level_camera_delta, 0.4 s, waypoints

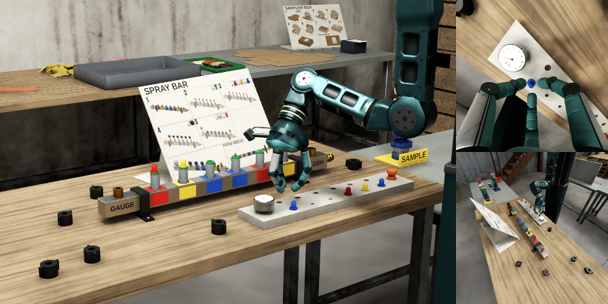R 140 566 1642, 0 100 0, 66 0 76, 23, tips 0 -20 152, 18 10 152, -17 10 152. Base. Camera 647, 0 28 96, 100 0 0

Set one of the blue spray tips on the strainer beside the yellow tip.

R518514494500498499499t500501500i500500500m500500500 B500500500
